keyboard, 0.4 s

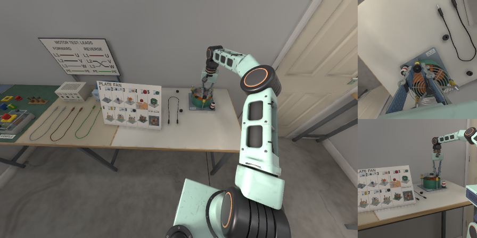R 186 557 653, 0 100 -1, -96 0 29, 25. Base. Camera 711, 0 79 62, 100 0 0

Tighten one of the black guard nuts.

> e52 x4
